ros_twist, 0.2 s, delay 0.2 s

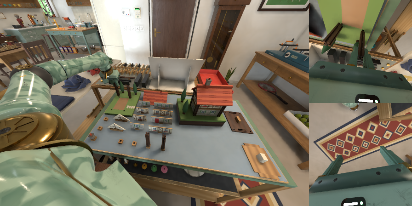R 230 -489 244, 1 -1 -100, 95 33 0, 110. L 456 674 146, 30 18 -94, -53 85 -1, 16. Base. Head 39 42. Camera 138 53 541, 58 47 -67, 63 -77 0

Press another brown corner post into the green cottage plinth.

right_twist: {linear: {x: 0.000, y: 0.000, z: 0.000}, angular: {x: 0.00, y: 0.00, z: 0.00}}
right_gripper: {position: 0.110}
left_twist: {linear: {x: 0.006, y: 0.004, z: -0.026}, angular: {x: 0.03, y: 0.03, z: 0.01}}
left_gripper: {position: 0.000}
cmd_vel: {linear: {x: 0.000, y: 0.000}, angular: {z: 0.00}}
head: {pan: 0.00, tilt: 0.00}
